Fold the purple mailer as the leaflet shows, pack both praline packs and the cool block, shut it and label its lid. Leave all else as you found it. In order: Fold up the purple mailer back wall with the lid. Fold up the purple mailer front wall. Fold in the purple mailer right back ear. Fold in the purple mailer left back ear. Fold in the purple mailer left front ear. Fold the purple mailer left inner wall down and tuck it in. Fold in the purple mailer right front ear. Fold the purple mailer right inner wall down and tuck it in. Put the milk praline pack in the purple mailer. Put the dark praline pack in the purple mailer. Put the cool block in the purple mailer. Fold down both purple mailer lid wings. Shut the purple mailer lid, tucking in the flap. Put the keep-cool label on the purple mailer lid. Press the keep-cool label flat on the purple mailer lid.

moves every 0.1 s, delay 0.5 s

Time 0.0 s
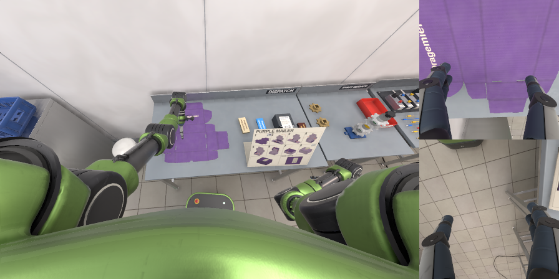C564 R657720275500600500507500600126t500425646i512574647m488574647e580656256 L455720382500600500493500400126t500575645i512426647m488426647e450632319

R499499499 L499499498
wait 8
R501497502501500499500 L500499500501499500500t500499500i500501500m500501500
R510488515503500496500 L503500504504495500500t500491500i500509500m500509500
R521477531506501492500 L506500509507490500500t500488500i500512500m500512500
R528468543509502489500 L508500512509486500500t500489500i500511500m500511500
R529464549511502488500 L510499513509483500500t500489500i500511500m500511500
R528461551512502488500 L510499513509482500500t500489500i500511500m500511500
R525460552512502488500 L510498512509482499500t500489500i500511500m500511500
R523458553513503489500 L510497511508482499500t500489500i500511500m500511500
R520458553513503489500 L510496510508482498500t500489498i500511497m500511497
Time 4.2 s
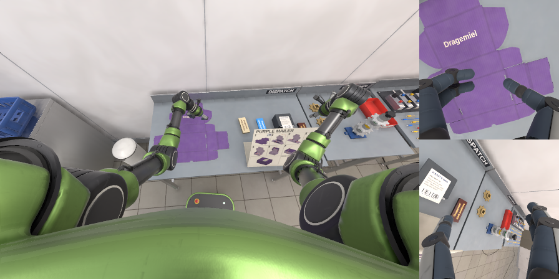C564 R655659380545563563552424539126t500425646i512574647m488574647e590642288 L482707394505597524595503468045t500531630i512469631m488469631e451647300

R434526507496513523500
R433526504494513523500
R433524500492512523500
R433524497491511522500
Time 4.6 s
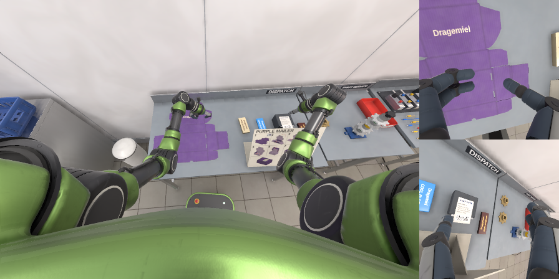C564 R635669389538571559575439525126t500425646i512574647m488574647e583644290 L488702392514597521598489484045t500531630i512469631m488469631e451649297

R433522494490511522500
R433521492489510521500
R433520490488509520500
R433521487487508518500
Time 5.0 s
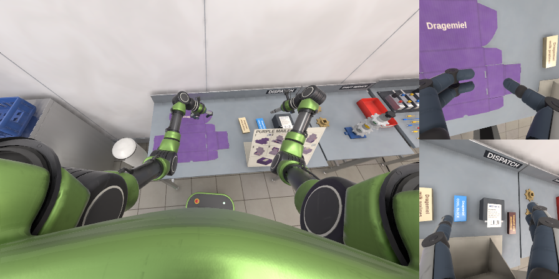C564 R614678392527581551591461514126t500425646i512574647m488574647e578645290 L490700391517597519598485489045t500531630i512469631m488469631e451649296

R433521484487507517500
R437519483487506515500
R455513487491504511500
R475507492
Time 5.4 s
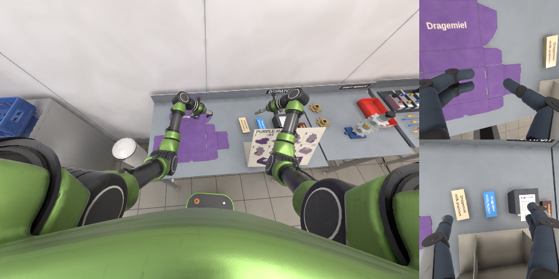C564 R592686391512591540599485505126t500425646i512574647m488574647e573647290 L490700391517597519598485489045t500531630i512469631m488469631e451649296

hold
hold
hold
hold
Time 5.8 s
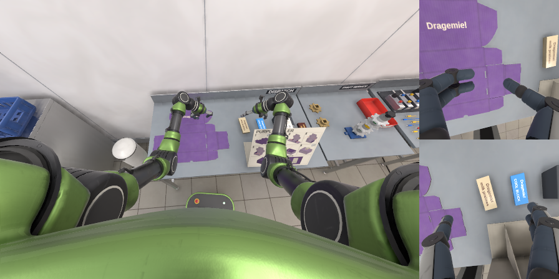C564 R571693386496597526600505497126t500425646i512574647m488574647e567648288 L490700391517597519598485489045t500531630i512469631m488469631e451649296

R500498499500500500500
hold
L499498498
hold
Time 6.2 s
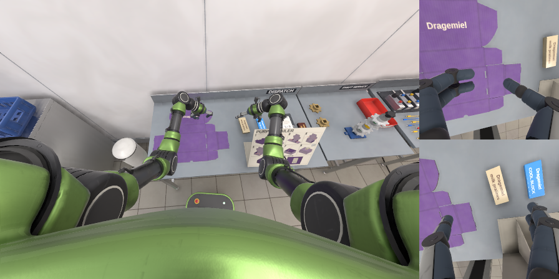C564 R564695385491597522599510495126t500425646i512574647m488574647e566649288 L490700391517597519598485489045t500531630i512469631m488469631e451649296

hold
hold
B500501500
B500508503
B500521509
